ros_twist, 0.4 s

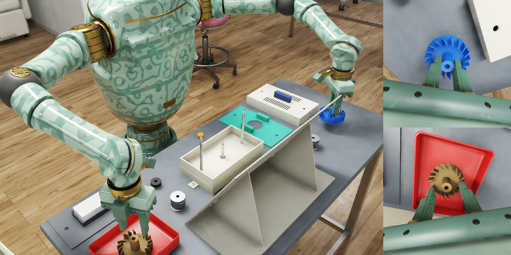R 532 -450 877, 1 1 -100, 88 48 1, 44. L 624 323 873, 1 0 -100, -76 65 -1, 21. Base. Camera 1017 -725 1536, -59 57 -58, 71 70 -3

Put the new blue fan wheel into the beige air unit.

right_twist: {linear: {x: -0.034, y: 0.211, z: 0.044}, angular: {x: 0.01, y: 0.02, z: -1.71}}
right_gripper: {position: 0.062}
left_twist: {linear: {x: -0.025, y: -0.200, z: 0.126}, angular: {x: 0.00, y: 0.00, z: 0.00}}
left_gripper: {position: 0.000}
cmd_vel: {linear: {x: 0.000, y: 0.000}, angular: {z: 0.000}}
